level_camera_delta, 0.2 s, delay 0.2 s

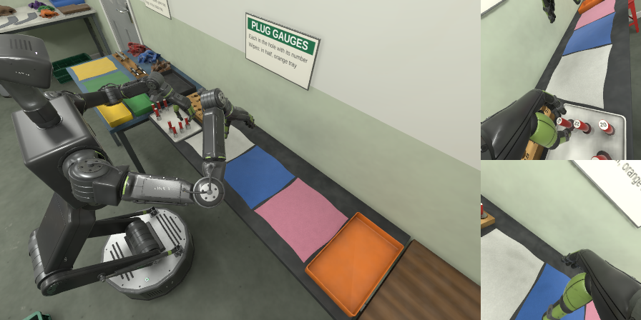R -23 616 701, 0 100 0, 77 0 64, 96, tips 15 -12 123, 21 106 124, 4 106 125, -13 107 122, -28 104 102. L -289 724 913, 0 100 -1, -100 0 8, 27, tips 15 -26 125, 24 -68 125, 6 -68 126, -10 -40 66, -21 -39 60. Base. Camera 794, -1 75 66, 100 1 0

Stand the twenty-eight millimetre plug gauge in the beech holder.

R500500500 L500502500500500500491t500494500i500503501m500506500r500500500l500500500
